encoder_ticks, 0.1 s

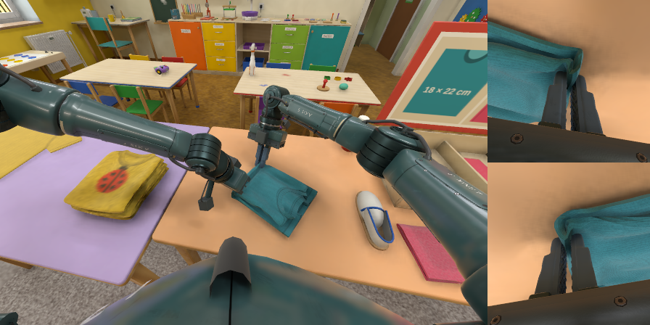R joints 76 15 -76 55 -84 99 -101, 520 -80 29, -35 21 -91, -62 -78 6, 7. L joints 104 21 -120 114 -109 46 64, 426 -3 29, 28 -30 -91, 62 78 -6, 7. Torso joints 256. Base. Head -3 45. Camera 110 -4 446, 71 -4 -71, -5 -100 0
2911,2224,1185,2677,1089,3176,902,7,3237,2292,687,3343,807,2573,2775,7,256,0,0,2048,2015,2561

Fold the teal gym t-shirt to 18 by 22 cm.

2920,2185,1175,2634,1084,3192,846,6,3232,2290,692,3368,767,2607,2871,4,256,0,0,2048,2016,2561
